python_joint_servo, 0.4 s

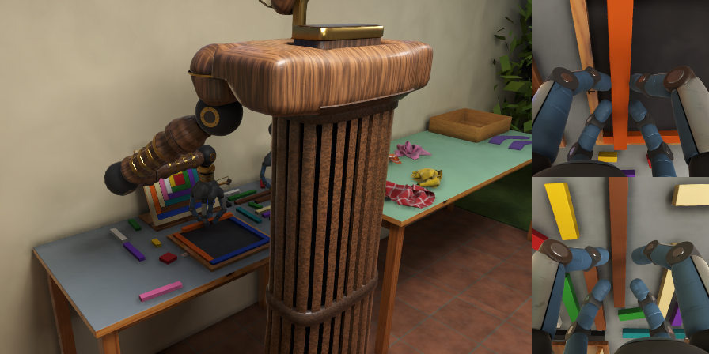R joints 62 90 -128 95 86 -53 -99, 617 -470 863, 0 0 -100, -69 73 0, 48, tips 0 -34 178, 33 0 178, 0 34 179, -34 0 179. L joints 29 56 -101 104 55 -89 122, 535 -13 854, -1 0 -100, -72 -69 0, 35, tips 0 27 178, 28 0 178, 0 -28 178, -27 1 178. Torso joints 451. Base. Camera -905 949 1715, 70 -62 -36, -66 -75 1
right.servo_j([1.078, 1.568, -2.226, 1.656, 1.498, -0.917, -1.722])
right.gripper.move(0.048)
right.move_thumb(0.000, -0.034, 0.178)
right.move_index(0.033, 0.000, 0.178)
right.move_middle(0.000, 0.034, 0.179)
right.move_ring(-0.034, 0.000, 0.179)
left.servo_j([0.513, 0.978, -1.771, 1.820, 0.951, -1.552, 2.137])
left.gripper.move(0.035)
left.move_thumb(0.000, 0.027, 0.178)
left.move_index(0.028, 0.000, 0.178)
left.move_middle(0.000, -0.028, 0.178)
left.move_ring(-0.027, 0.001, 0.178)
torso.move(0.451)
base.move(0.000, 0.000, 0.000)

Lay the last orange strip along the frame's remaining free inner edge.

right.servo_j([1.070, 1.536, -2.237, 1.628, 1.479, -0.908, -1.725])
right.move_index(0.032, 0.000, 0.178)
right.move_middle(0.000, 0.033, 0.179)
left.servo_j([0.570, 0.948, -1.788, 1.825, 0.936, -1.487, 2.097])
left.gripper.move(0.020)
left.move_thumb(0.000, 0.024, 0.177)
left.move_index(0.025, 0.003, 0.177)
left.move_middle(-0.003, -0.025, 0.176)
left.move_ring(-0.023, -0.002, 0.176)
